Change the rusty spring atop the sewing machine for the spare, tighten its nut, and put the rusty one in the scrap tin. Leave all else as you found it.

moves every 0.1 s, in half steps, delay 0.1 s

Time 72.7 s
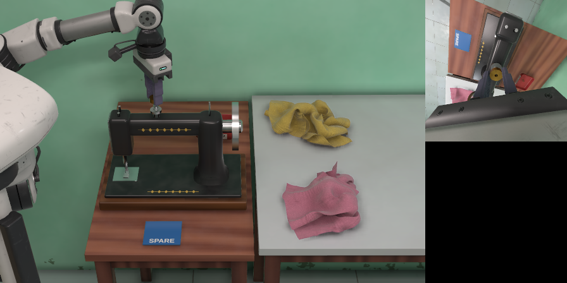C537 R461736603499600500450500587032e374700595

hold
R502502500500486500500e496480494
R502502500500452500500e491456486
R500502500500416500500
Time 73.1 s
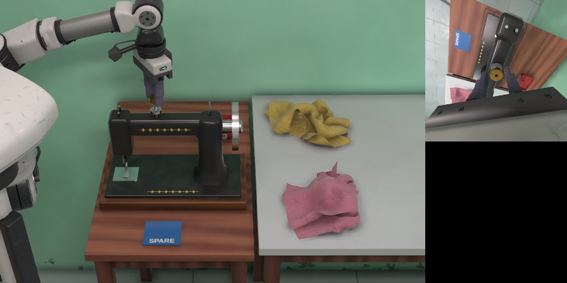C537 R461736603499600500448500585035e374699595

R498500500500394500500
R498500500500384500500e494476490
R500500500500382500500
R500500500500382500500
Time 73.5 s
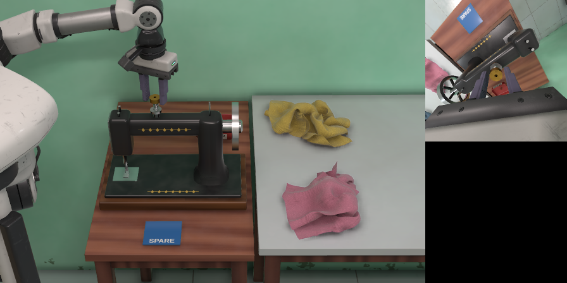C537 R461737603500600500403500523035e373690591

R500500500500382500500e498474490
R500500500500382500500e500500500
R500500500500382500500e500504502
R500500500500380500500e502510504
